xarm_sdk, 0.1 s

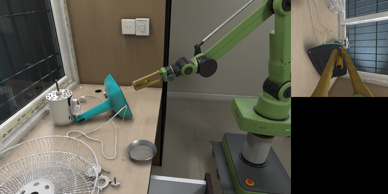R 353 -809 195, 30 -90 -31, 20 -26 95, 10. Camera 1252 -644 606, -88 -12 -46, -13 99 0
arm.set_servo_cartesian([353.0, -809.3, 195.3, 108.2, 5.8, 20.4])
arm.set_gripper_position(84)

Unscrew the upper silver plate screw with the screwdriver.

arm.set_servo_cartesian([351.8, -810.9, 191.8, 110.2, 26.0, 27.7])
arm.set_gripper_position(1)
